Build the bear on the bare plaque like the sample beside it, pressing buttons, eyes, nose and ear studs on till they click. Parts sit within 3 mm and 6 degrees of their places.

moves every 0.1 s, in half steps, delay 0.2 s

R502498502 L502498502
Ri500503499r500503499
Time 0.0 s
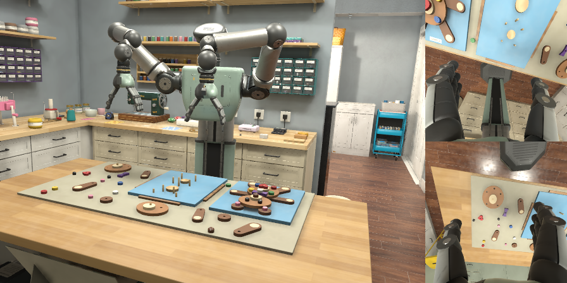C511 R405542648500600501599500483126t500425645i523574647m500574647r477574647e382456719 L497547610500600500401500517126t500576645i523426647m500426647r477426647e566460637

Ri500511495r500511495
Ri500517491r500517491
Ri500521487r500521487
Ri500517489r500517489
Ri500512492r500512492
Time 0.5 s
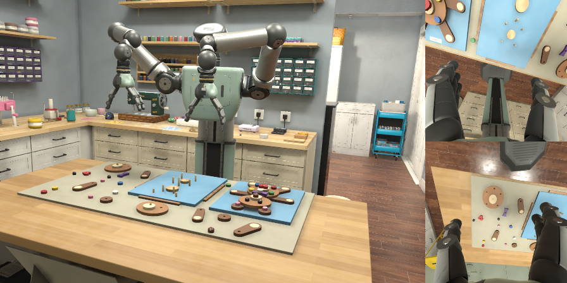C511 R404542648500600501599500483126t500425645i523586641m500574647r477586641e382456719 L497547610500600500401500517126t500576645i523426647m500426647r477426647e566460637

Ri500507494r500507494
Ri500504496r500504496
hold
B502503503
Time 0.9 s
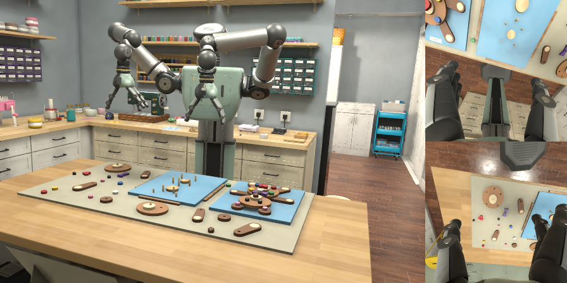C511 R404542648500600501599500483126t500424645i523601631m500574647r477601631e382456719 L497547610500600500401500517126t500576645i523426647m500426647r477426647e566460637

B508511511
B516522521
B524533530
L515504492 B529542538
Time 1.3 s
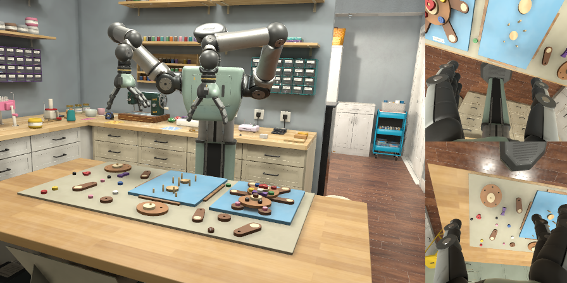C511 R408542645500600500599500485126t500424645i523602629m500574647r477602629e384456716 L501546608500600499401500515126t500576645i523426647m500426647r477426647e569460636

B533547544
B534550547
B534550546
B532546543
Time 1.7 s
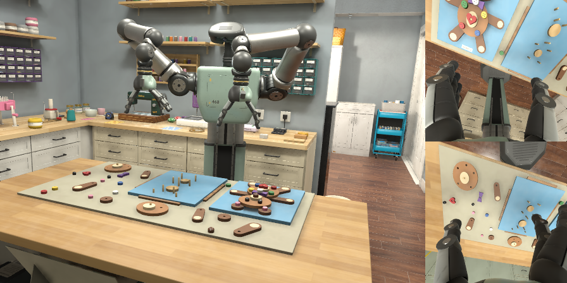C511 R438542616500600501600501497126t500424645i523602629m500574647r477602629e402455687 L535547591500600500400500502126t500576645i523426647m500426647r477426647e595460629

B529541539
B524534533
B517525524
B510514514
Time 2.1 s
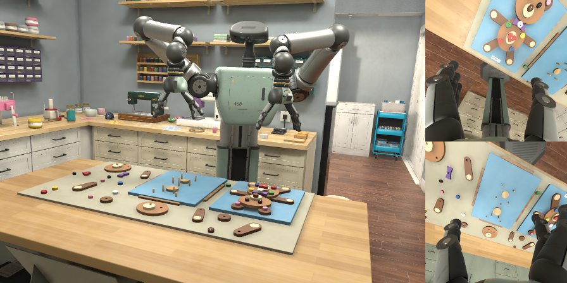C511 R470542592500600501599500510126t500424645i523602629m500574647r477602629e426456658 L569547580500600500401500490126t500576645i523426647m500426647r477426647e625460625

hold
hold
hold
hold
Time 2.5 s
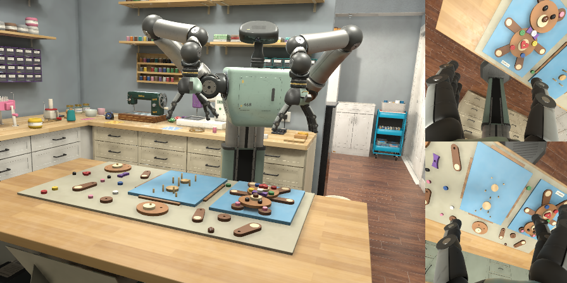C511 R480542587499600501599501514126t500424645i523602629m500574647r477602629e436456648 L580547578499600500401499486126t500576645i523426647m500426647r477426647e637460625

hold
hold
hold
hold
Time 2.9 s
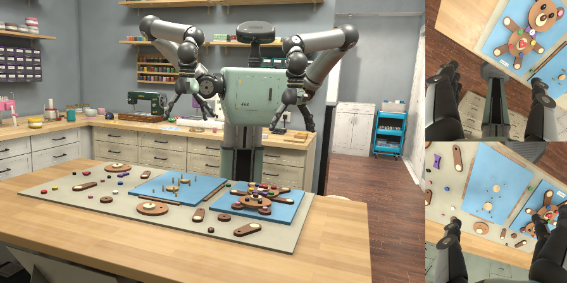C511 R479542587500600501599500513126t500424645i523602629m500574647r477602629e436456648 L578547578500600500401500486126t500576645i523426647m500426647r477426647e636460625

hold
hold
hold
R502498500500502500500
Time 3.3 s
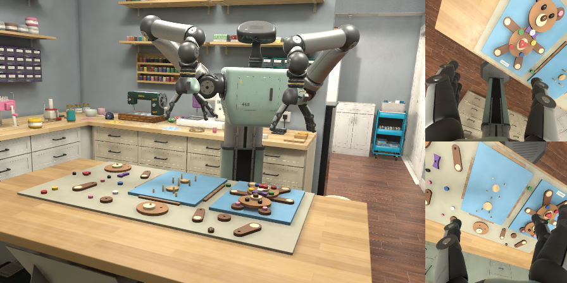C511 R479542587500600501599500513126t500424645i523602629m500574647r477602629e436456648 L578547578500600500401500486126t500576645i523426647m500426647r477426647e636460625

R496496501498506498500
R490496500497508496500
R484496499497512494500
R477496495497516492500e484512517
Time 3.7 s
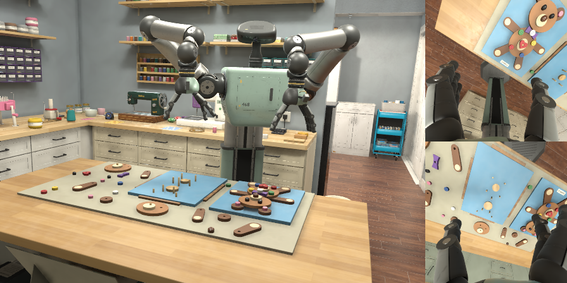C511 R478542586501600500600499510126t500424645i523602629m500574647r477602629e434457649 L578547578500600500401500486126t500576645i523426647m500426647r477426647e636460625

R475496494496520490500e481514521
R473496494496522488500e475520522
R469498495496524486500e469528523
R467502495496528485500e466536526
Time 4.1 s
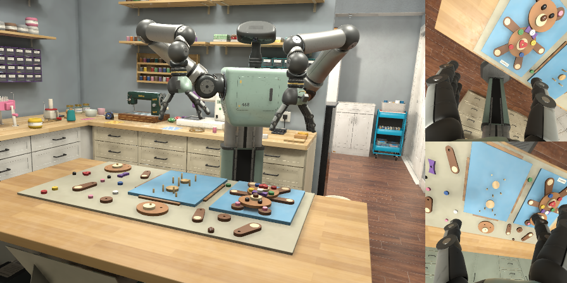C511 R473542585507600497600493498126t500424645i523602629m500574647r477602629e431460652 L578547578500600500401500486126t500576645i523426647m500426647r477426647e636460625

R465506493495530483500e466542526
R465510493497530480500e465546524
R467516493499532478500e465554520
R470522490501532478500e466560515
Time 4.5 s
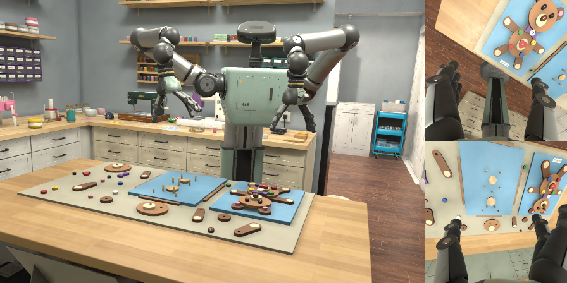C511 R465543583519598491595479477126t500424645i523602629m500574647r477602629e423468658 L578547578500600500401500486126t500576645i523426647m500426647r477426647e636460625

R476528490502532475500e469564511
R482534489504532475500e471570507
R492540487506528473500e473576498
R501544484508526472500e476578492
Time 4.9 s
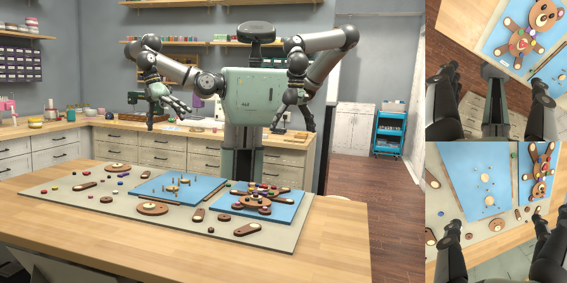C511 R459549580534593486581463455126t500424645i523602629m500574647r477602629e415481663 L578547578500600500401500486126t500576645i523426647m500426647r477426647e636460625

R513548480510524474500e482580478
R527550476512522474500e487582470
R538552472514518475500e494578459
R550550470515514477500e498576448
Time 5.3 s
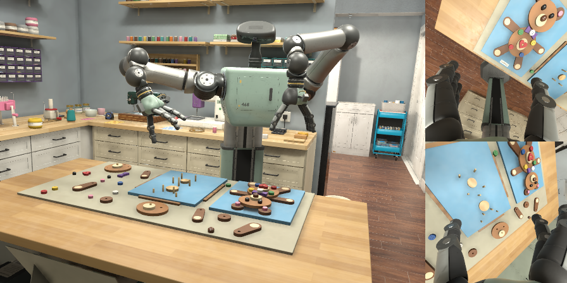C511 R460559575550585484561452437126t500424645i523602629m500574647r477602629e410498661 L578547578500600500401500486126t500576645i523426647m500426647r477426647e636460625

R560550470517512479500e507574442
R570544467518508483500e514562435
R578542468518504487500e522554424
R588532464517502491500e529540416
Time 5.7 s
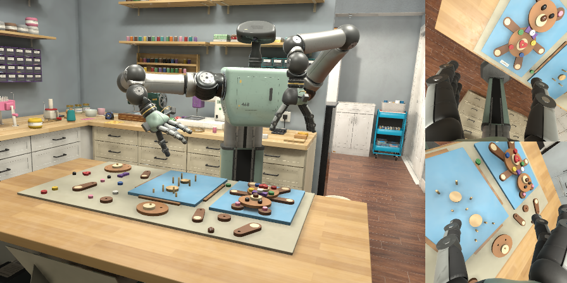C511 R472570568562577489546452425126t500424645i523602629m500574647r477602629e410514651 L578547578500600500401500486126t500576645i523426647m500426647r477426647e636460625

R590532468517500495500e535528416
R586524470516500500500e540518419
R583518473515498504500e546508418
R577514476511498508500e546494420
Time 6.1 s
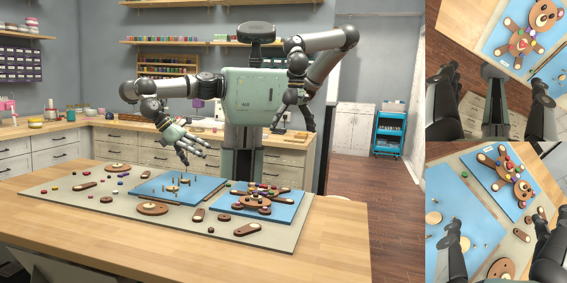C511 R490578561567574499543461419126t500424645i523602629m500574647r477602629e416523634 L578547578500600500401500486126t500576645i523426647m500426647r477426647e636460625

R571512477510498515500e551478423
R563506476509498517500e555472425
R551502476507500521500e556462431
R539500478508504525500e557454438
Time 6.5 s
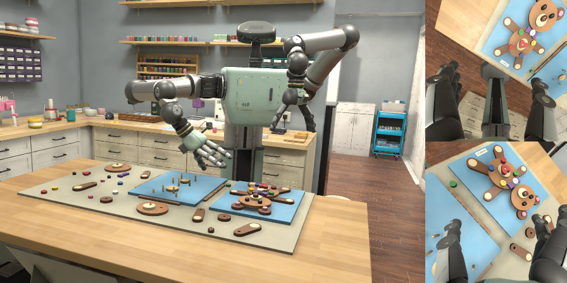C511 R506582555561579507547472416126t500424645i523602629m500574647r477602629e427522618 L578547578500600500401500486126t500576645i523426647m500426647r477426647e636460625

R525496476506510527500e555452449
R510492476506514527500e554450457
R499490478507520529500e547446466
R486486478505526530500e548444472
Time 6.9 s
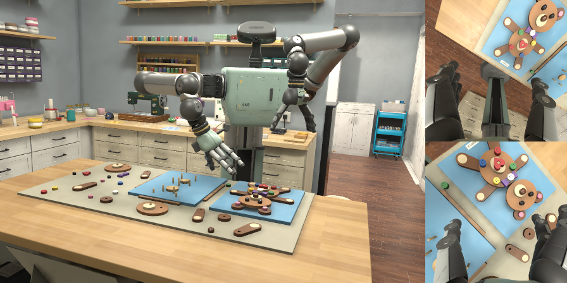C511 R513582549545589510547486413126t500424645i523602629m500574647r477602629e439513605 L578547578500600500401500486126t500576645i523426647m500426647r477426647e636460625

R476482477505528530500e543446479
R470478478505532530500e542448483
R469478481502534528500e537454488
R465474481500532524500e533458491
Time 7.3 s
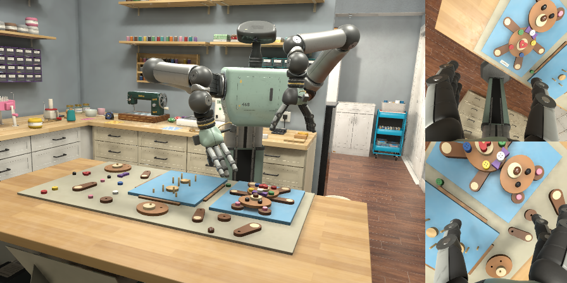C511 R508579542524597507527500404126t500424645i523602629m500574647r477602629e450498599 L578547578500600500401500486126t500576645i523426647m500426647r477426647e636460625

R465472483499530522500e530460495
R466474487499528520500e528468496
R472476490497524517500e522476497
R476478492496522513500e518476499
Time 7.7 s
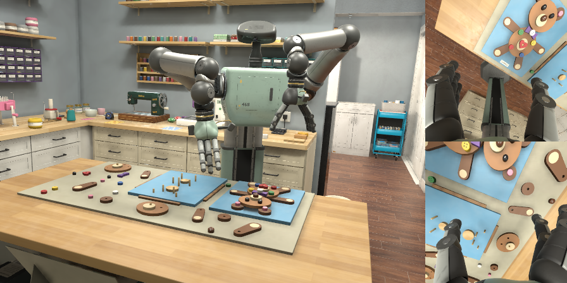C511 R500574538510599503506503400126t500424645i523602629m500574647r477602629e454491598 L578547578500600500401500486126t500576645i523426647m500426647r477426647e636460625

R483482495498516510500e518482497
R490488498499510506500e515490496
R496494501
hold
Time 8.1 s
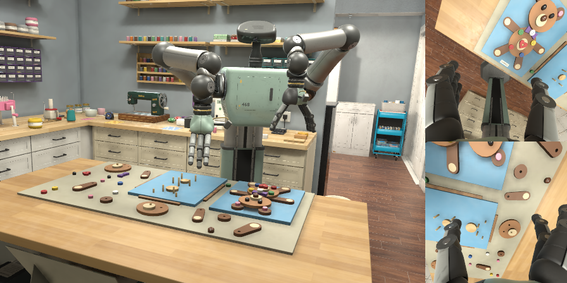C511 R495570536501600500491500400126t500424645i523602629m500574647r477602629e457486599 L578547578500600500401500486126t500576645i523426647m500426647r477426647e636460625

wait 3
R503496504
R503496506
hold
hold
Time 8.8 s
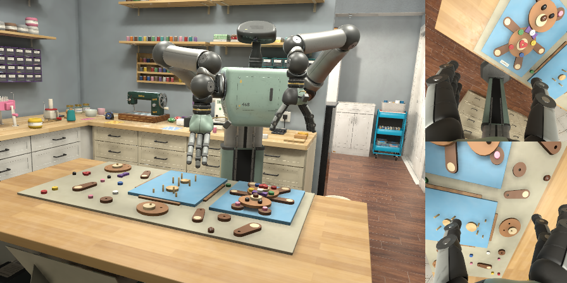C511 R495570536501600500490500400126t500424645i523602629m500574647r477602629e457485599 L578547578500600500401500486126t500576645i523426647m500426647r477426647e636460625

R501504484t500501500e526496488 L531498517e525496514
R502512463500502502500t500504500m500496500e547496478 L568498536e555484540
R505522439t500507500m500493500e567514465 L616498559e595486566
R507538426498504500500t500510500m500490500e580538455 L654498579e627502589
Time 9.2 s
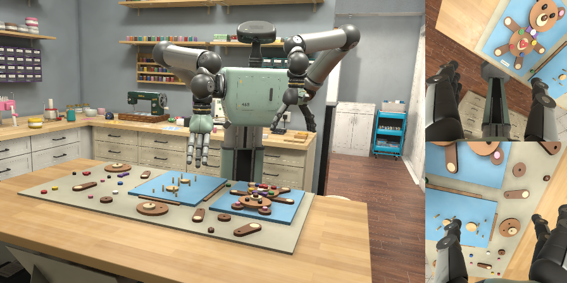C511 R494570535501600500490501400126t500425645i523602629m500574647r477602629e459484598 L580547579500600500401500486126t500576645i523426647m500426647r477426647e638459626

R504568435t500505501i500500501m500492502r500500501e572562456 L679498594e643522613
R500590451498502500500t500522504i500498502m500465503r500498502 L687498598e640540630
R497584478498502500500t500498499i500500501m500500499r500500501 L664498590e612550622
R497566496t500500498m500504497 L633498574e581554601
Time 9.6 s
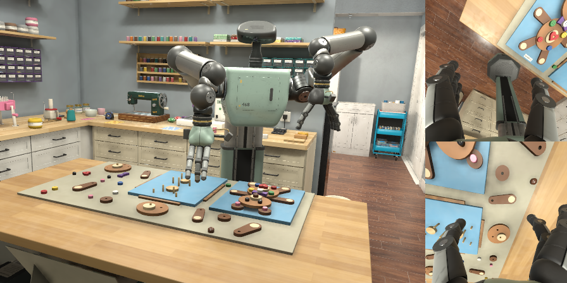C511 R495580520500600501488501401113t500433646i523603629m500564647r477603629e473491590 L611547595499600499401499486126t500576645i523426647m500426647r477426647e665459647

R494556503t500499499m500503498 L609498562e550538587
R496550503t500497498m500507498 L589498549e526512577
R498536502t500499499 L564496535e507496556
R498516502 L531496517e497492523
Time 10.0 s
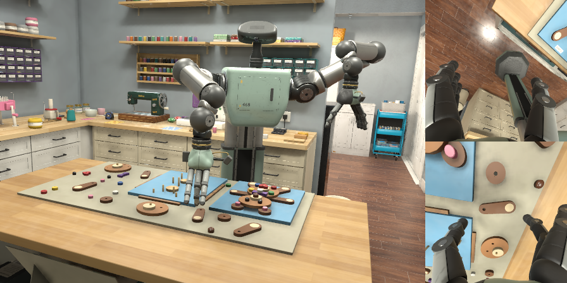C511 R495596517500600500487500401104t500437646i523603629m500558647r477603629e477501587 L642547612498600499401498486126t500576645i523426647m500426647r477426647e685471673

Le494492501
hold
hold
hold
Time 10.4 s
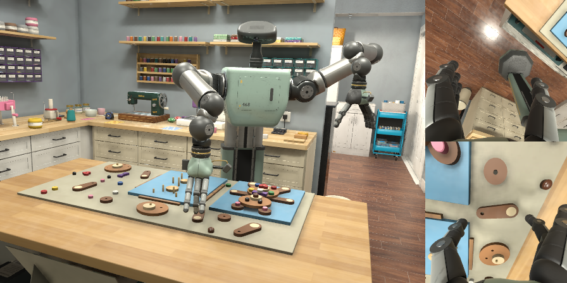C511 R495601517500600500487500401108t500436645i523603629m500562647r477603629e477504587 L651547616499600500401499486126t500576645i523426647m500426647r477426647e687471681

L500498502
R498498502 L501496504
R496498503
hold
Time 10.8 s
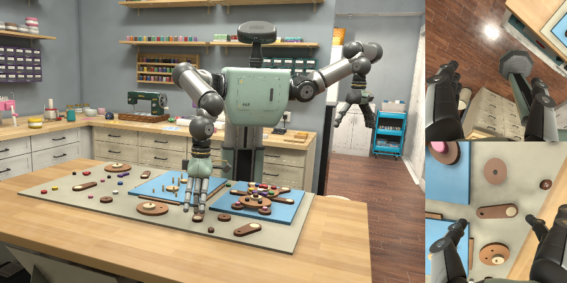C511 R495600517500600500487500401109t500436645i523603629m500562647r477603629e477504587 L651547616500600500401500486126t500576645i523426647m500426647r477426647e686471681

hold
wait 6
R500500502
R500504500
R500508500
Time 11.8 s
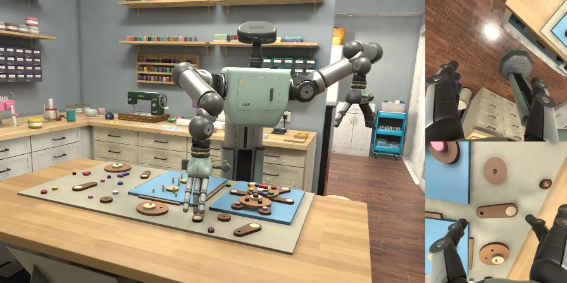C511 R495601517500600500487500401109t500436645i523603629m500562647r477603629e477504587 L651547616500600500401500486126t500576645i523426647m500426647r477426647e686471681

R502510500
R500510502
R498510502
R498510502
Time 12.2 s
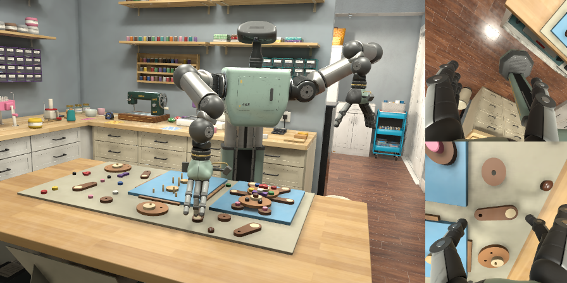C511 R495603516500600500487500401109t500436645i523603629m500562647r477603629e478506586 L651547616500600500401500486126t500576645i523426647m500426647r477426647e686471681

R500510502e507522495
R501510504e508522497
R497510505e508516499
R498510502
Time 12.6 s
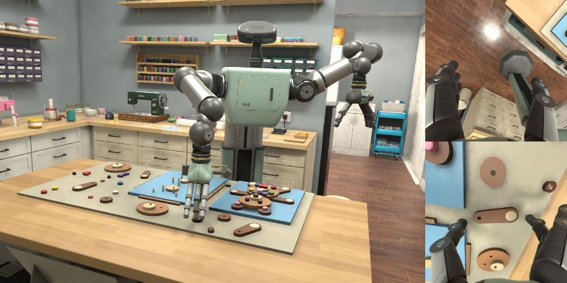C511 R495605516500600500487500401109t500436645i523603629m500562647r477603629e478508586 L651547616500600500401500486126t500576645i523426647m500426647r477426647e686471681

R498510502
R499510504
R499510504
R498508502
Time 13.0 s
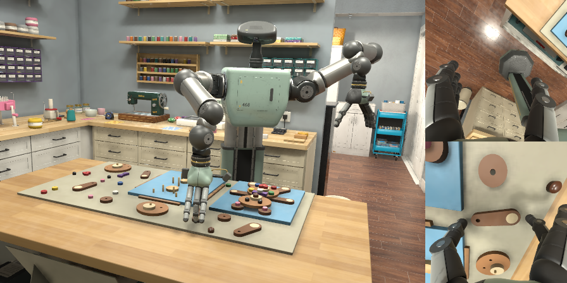C511 R495608516500600500487500401109t500436645i523603629m500562647r477603629e479510586 L651547616500600500401500486126t500576645i523426647m500426647r477426647e686471681

R500508502
R498510502
R499498504
hold
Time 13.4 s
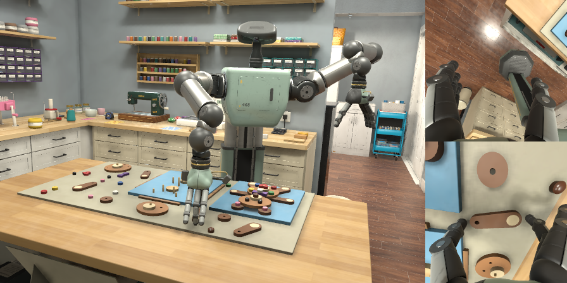C511 R495609516500600500487500401109t500436645i523603629m500562646r477603629e479512586 L651547616500600500401500486126t500576645i523426647m500426647r477426647e686471681

hold
R498498502
hold
hold
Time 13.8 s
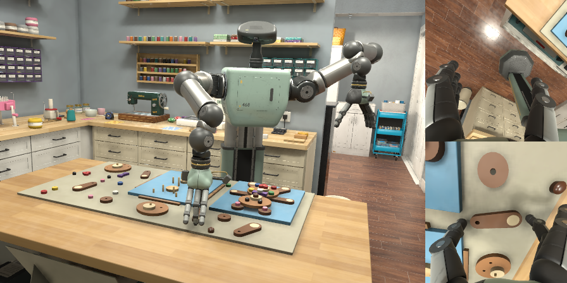C511 R495609516500600500487500401109t500435645i523603629m500562646r477603629e479512586 L651547616500600500401500486126t500576645i523426647m500426647r477426647e686471681

Rt500505500m500496500
Rt500507500m500495500
Rm500494500
Rt500504500m500494500
Rm500494500
Rt500502500m500494500
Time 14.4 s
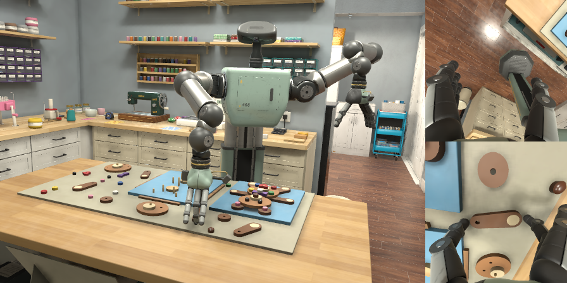C511 R495609516500600500487500401098t500441645i523603629m500557646r477603629e479512586 L651547616500600500401500486126t500576645i523426647m500426647r477426647e686471681

Rt500503500m500494500
Rt500501501m500496501
Rt500508501i500497503m500486501r500497503
Rt500515502i500494505m500476500r500494505
Rt500518501i500494505m500472498r500494505
R501496504t500519500i500494505m500471497r500494505
R501486504t500519500i500494505r500494505
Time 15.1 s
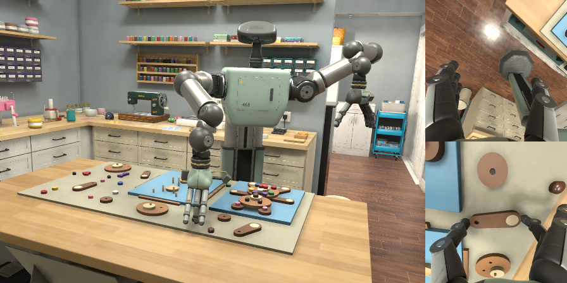C511 R495609516500600500487500401092t500442645i523600631m500552647r477600631e479511586 L651547616500600500401500486126t500576645i523426647m500426647r477426647e686471681

R498470502i500494505r500494505
R498454512500496500500i500494504r500494504
R498440537500490500500
R494442566500478500500i500497502r500497502
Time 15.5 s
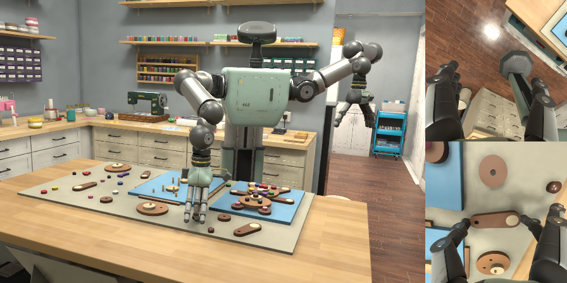C511 R495606516500600500487500401091t500443645i523593637m500551646r477593637e478510586 L651547616500600500401500486126t500576645i523426647m500426647r477426647e686471681

R492460594500456500500i500495503r500495503
R491478611500438500500
R492490615502428500500
R495498610502428500500
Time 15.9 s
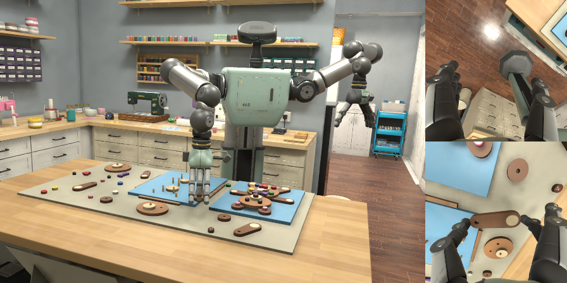C511 R495595529500600499506499400091t500443645i523589640m500551646r477588640e462500592 L651547616500600500401499486126t500576645i523426647m500426647r477426647e686471681

R496502606502428500500i500498501r500498501e444486541
R494502604502428500500e452488540
R494500604502430500500e456494539
R494502602502438500500i500498501r500498501e458500539
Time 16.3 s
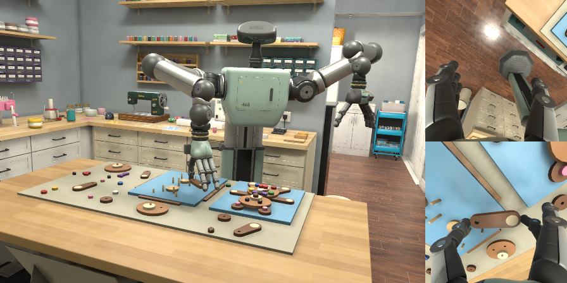C511 R493594553500600499557499418091t500443645i523585642m500551646r477585642e445496603 L651547616500600500401500486126t500576645i523426647m500426647r477426647e686471681

R494504588500452500500e468502531
R496510565500466500500e473512522
R499516543502476500500e487520508
R497516523502486502500i500498501m500471498r500498501
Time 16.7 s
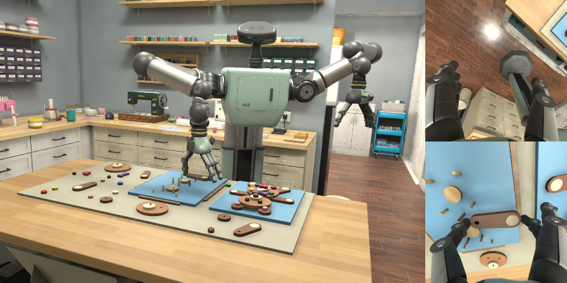C511 R492595574500600499588500452091t500443645i523583643m500552646r477583643e435495612 L651547616500600500401500486126t500576645i523426647m500426647r477426647e686471681

R499508508
hold
hold
hold
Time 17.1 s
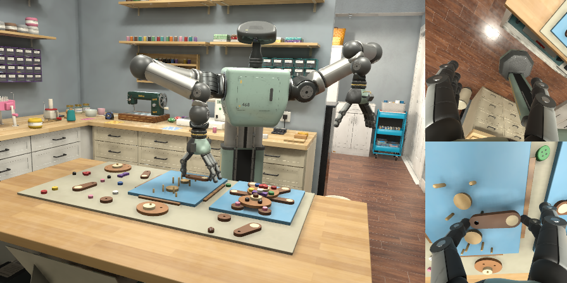C511 R491598579500600500593500463091t500443645i523581644m500551646r477581644e433498613 L651547616500600500401500486126t500576645i523426647m500426647r477426647e686471681

hold
hold
hold
hold
hold
